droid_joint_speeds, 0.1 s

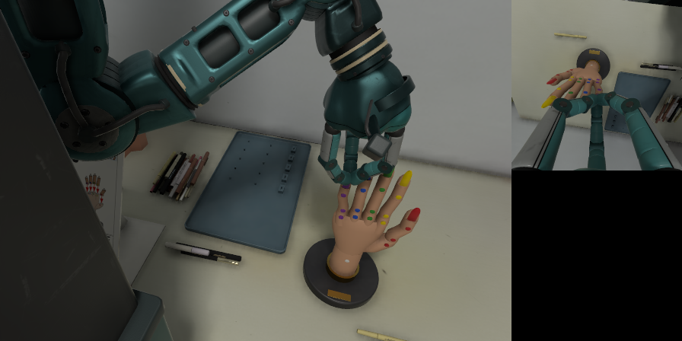R joints 54 -10 130 -34 -91 -130, 189 -260 256, 4 -8 -100, 38 92 -6, 0, tips 0 -5 151, 6 3 151, -6 4 151. Torso joints 837. Base. Camera -163 -214 553, 72 19 -67, 28 -96 3

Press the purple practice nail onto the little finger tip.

[0.02, -0.04, -0.03, 0.01, 0.07, 0.03, 0.86, 0.000, 0.000, 0.000, 0.000, 0.000, 0.000, -0.006, 0.008, 0.015, -0.001, 0.000, 0.000, 0.00]
